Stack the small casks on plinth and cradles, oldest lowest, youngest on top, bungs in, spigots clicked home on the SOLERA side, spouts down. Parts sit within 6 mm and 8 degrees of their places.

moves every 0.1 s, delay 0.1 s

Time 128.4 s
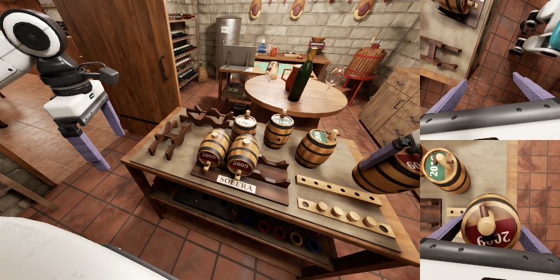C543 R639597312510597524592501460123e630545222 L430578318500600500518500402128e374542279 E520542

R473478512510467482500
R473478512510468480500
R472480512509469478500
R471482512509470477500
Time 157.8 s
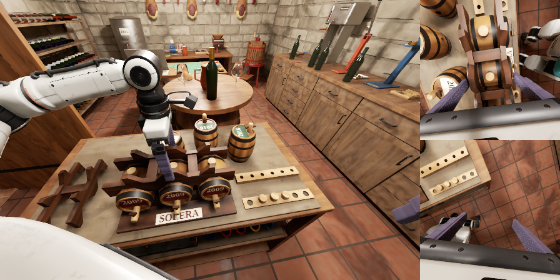C543 R608579270502600504595500470128e633538201 L469590320501600500516500401128e396536304 E520542

R488499545506450493500e497497530 L457479499499476500500
R488500545506451491500 L447491499500470501500
R488500545506451489500 L444496498500468501500
R488500544505451488500 L445496497500469501500
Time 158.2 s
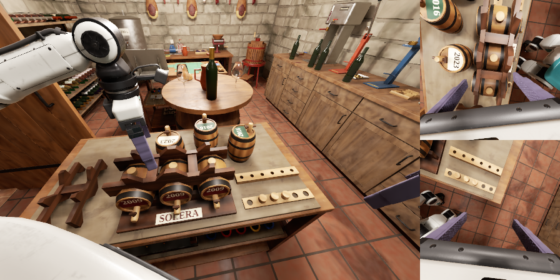C543 R604579287504599514594492534128e632538216 L455580319501600500542500409128e384535294 E520542

R488500545504452487500 L453497498499476501500
R488500545504452486500e490496528 L464498499499485500500
R489500545504452485500 L480499499
R489500545504453484500 L494499500500499501500
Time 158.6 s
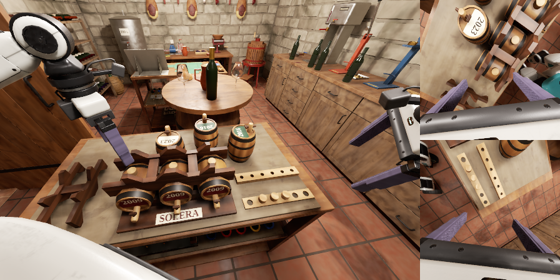C543 R597579309508596525534474590128e628537230 L432579318501600500576499435128e374539278 E520542

R489500545504453482500
R489500545503453481500
R489500545502454479500
R489499545503455478500e484494523
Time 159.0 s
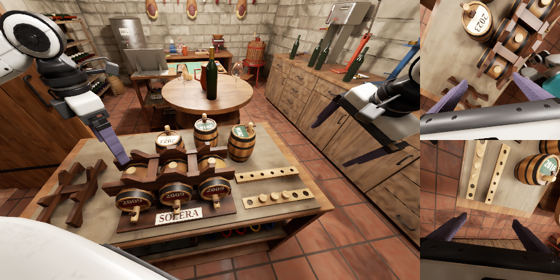C543 R592579329510593536460471587128e622536242 L430578318500600500577500436128e373539277 E520542

R488499547502456478500e481493524
R487499549502459478500e477494527
R488500546502471484500
R490499538502484491500 L500500500
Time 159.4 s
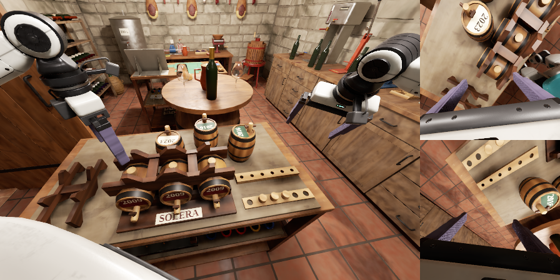C543 R586579349513588545409493541128e612534254 L430578318500600500577500436128e373539278 E520542

R495499522501493496500
R499499508
hold
hold
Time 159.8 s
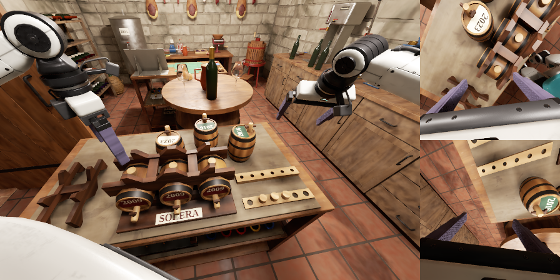C543 R583579360513587547404500526128e606534260 L430579318500600500577500436128e373539277 E520542

B500500501
B498500508
B495500521
R498499500 L499500499 B491500536
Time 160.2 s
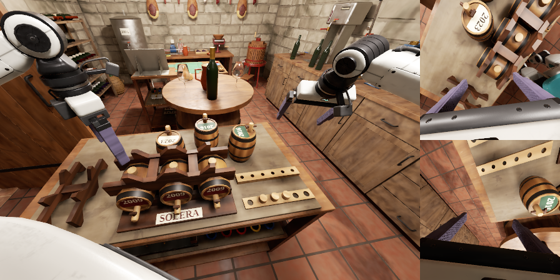C543 R584579360513587548404500527128e606534260 L430578318500600500577500436128e373539277 E520542

L498500499 B487499549
R498499500 L498500499 B485499559
B483499567
R499500500 L500500499500499500500 B482499571
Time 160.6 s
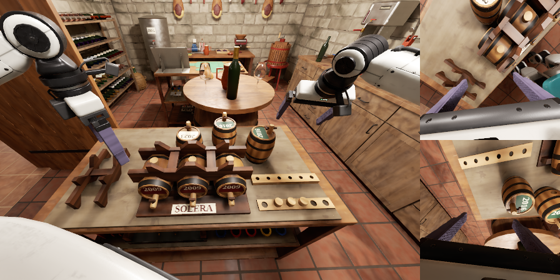C543 R583579360513587548404500527128e606534260 L430579318500600500577500436128e373539277 E520542

R499500500 B482499571
B483499568
B484499562
B487499553
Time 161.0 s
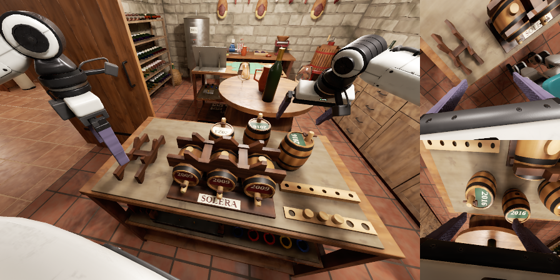C543 R583579360513587548404500527128e604534263 L430579318500600500577500437128e371539273 E520542

R501500500 B490499541
L501500501 B493500528
R502501500 B497500513
R502500499 L501500501500501500500
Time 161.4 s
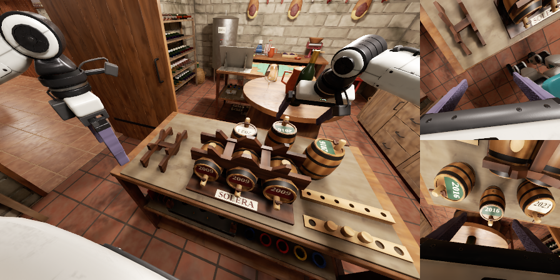C543 R583579360514587548404500527128e605534261 L430579318500600500577500436128e373539276 E520542

hold
hold
L500500500
hold
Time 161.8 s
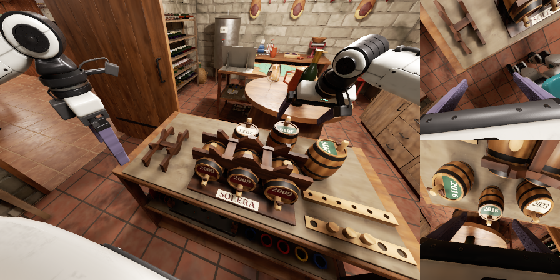C543 R584579360513587548404500527128e606534260 L430578318500600500577500436128e373539277 E520542

hold
R500514502
R500528505
R500537507
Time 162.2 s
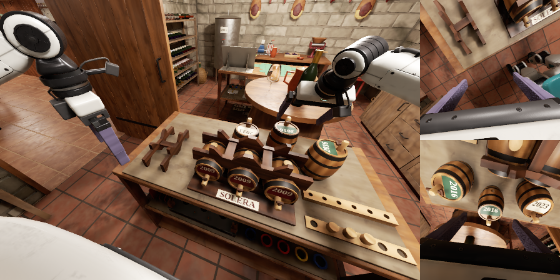C543 R584579360513587548404500527128e606535260 L430578318500600500577500436128e373539277 E520542

R501540508
R502541511
R503540515
R505538518
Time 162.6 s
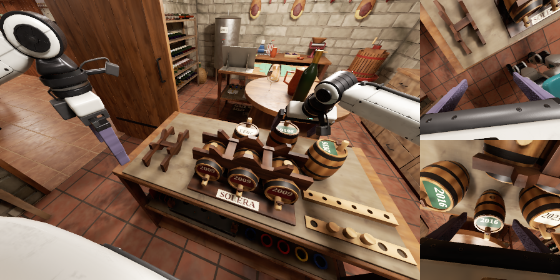C543 R584598364513587548404500527128e604543262 L430578318500600500577500436128e373539277 E520542

R505536519501501500500
R505532518
R504527515
R503520511
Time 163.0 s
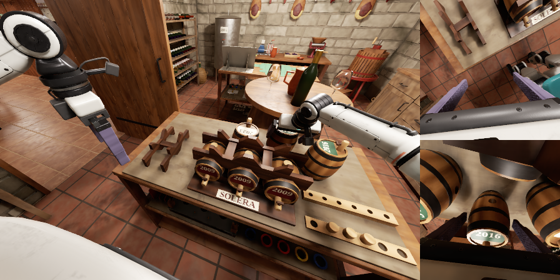C543 R586613371513587548404500528128e596551267 L430578318500600500577500436128e373539277 E520542

R503513508
R502507504
hold
hold
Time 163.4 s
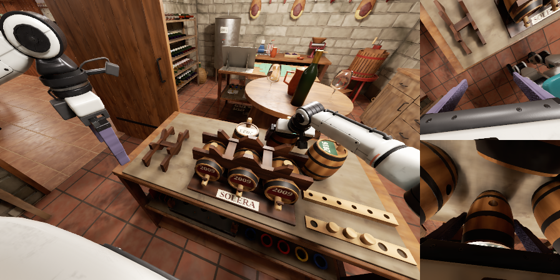C543 R587621375514587548404500528128e592555269 L430579318500600500577500436128e373539277 E520542

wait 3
R500499500500500500460
R500500500500500500460
R500500500500500500460
hold
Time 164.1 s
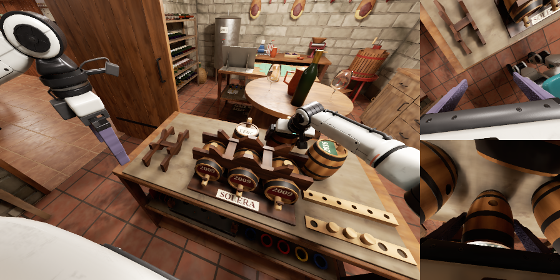C543 R587621375514586548404500528128e592555269 L430579318500600500577500436128e373539277 E520542

R499500500500500500490
R500500500500500500490
R500496500500500500490
R499489500
R498476499501502501500e506486499
R496463496503507504500e513480495
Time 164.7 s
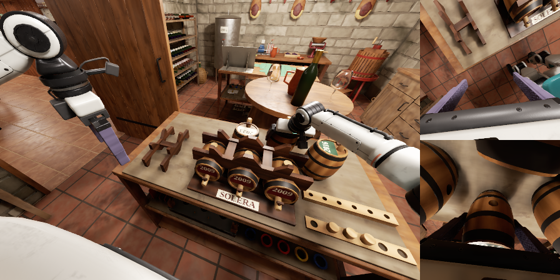C543 R587620375514587548404500528123e592554269 L430579318500600500577500436128e373539277 E520542

R493457490506517508500
R489458487510528514500
R488462486513534519500
R489465485514536522500
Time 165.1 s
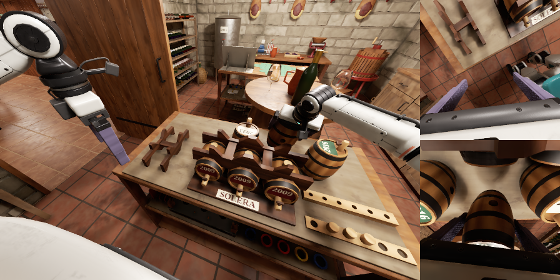C543 R584603371516584552415485550123e599547266 L430578318500600500577500436128e373539277 E520542

R489465486514536523500
R489465486514535523500
R488466486515534523500
R488466486516534524500
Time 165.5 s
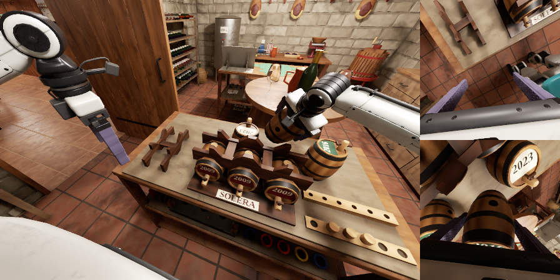C543 R579588365519578560462449578123e605545261 L430578318500600500577500436128e373539277 E520542

R489466486516533526500
R489466486516532527500e503502497
R487468484517531527500e501502499
R485471481517530528500
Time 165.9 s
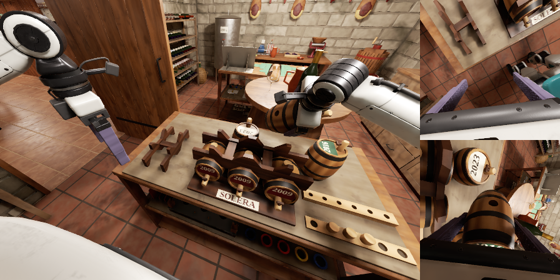C543 R574575359522571567525429566123e607547259 L430579318500600500577500436128e373539277 E520542

R483477478517529529500
R481482476518529529500
R479491474518528530500
R477498473518526531500
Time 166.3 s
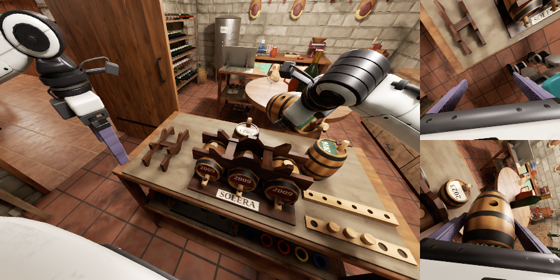C543 R568565351525563573571436531123e607551259 L430578318500600500577500436128e373539277 E520542

R478504472518525531500
R477509471519525531500
R477511471516520527500
R478511472510512518500
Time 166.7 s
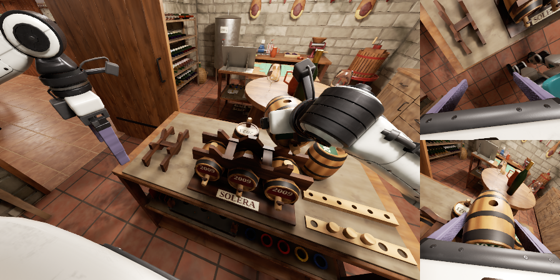C543 R559565339528555579595474484123e601565260 L430578318500600500577500436128e373539277 E520542

R484508479505506509500e489513501
R492504491502503504500e495504501
R498501498501501501500
hold
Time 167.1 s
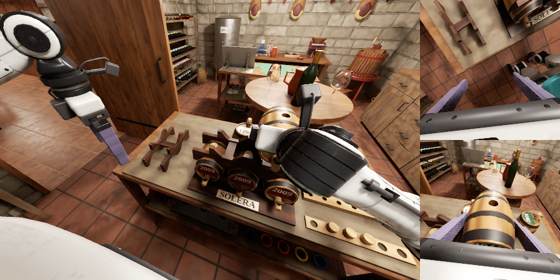C543 R551570329529551581594500466123e596573260 L430579318500600500577500436128e373539277 E520542

hold
R499508500
R499518500
R500521500
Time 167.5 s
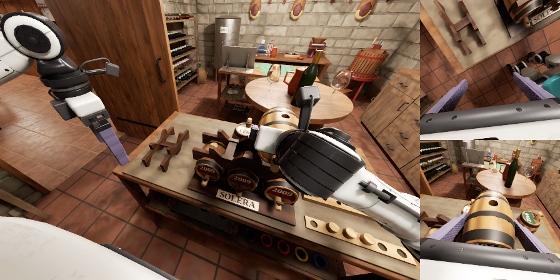C543 R551572329529550581594501466123e596574260 L430579318500600500577500436128e373539277 E520542

R500517499
R499513499
R500509499
R500505499
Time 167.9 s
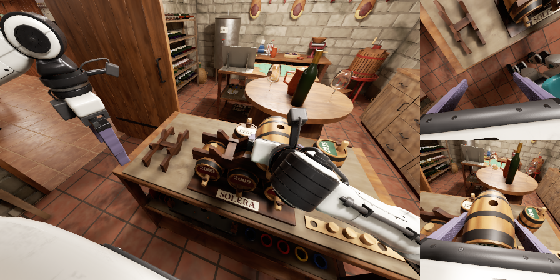C543 R551580329529550581594500466123e597578256 L430579318500600500577500436128e373539277 E520542

hold
hold
R500501500500500500510
hold
hold
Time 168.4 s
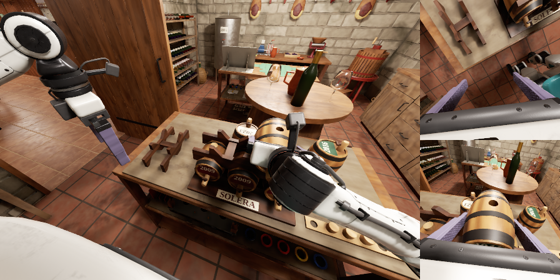C543 R551582329529550582594500466123e598579256 L430579318500600500577500436128e373539277 E520542

hold
R500498499
R500485498
R499471497e496484513
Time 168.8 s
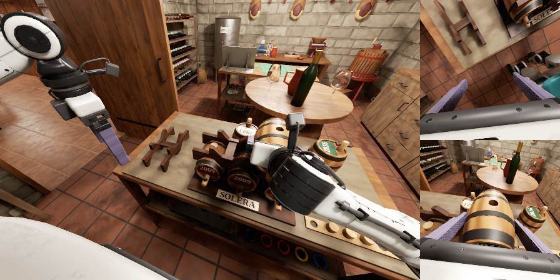C543 R551582329529550582594500466128e598579256 L430579318500600500577500436128e373539277 E520542

R497461496e502463519
R497457495e510437520
R499460495e513434513
R500468496e508449506
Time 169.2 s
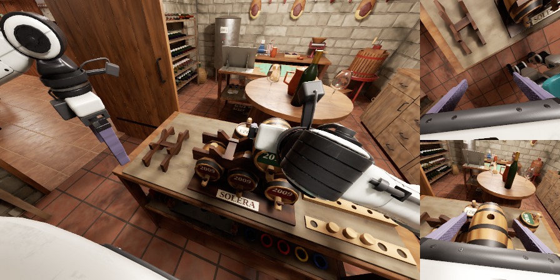C543 R550566327529550582594500466128e599562263 L430579318500600500577500436128e373539277 E520542

R500482498e503473502
R500494500
hold
R500500500
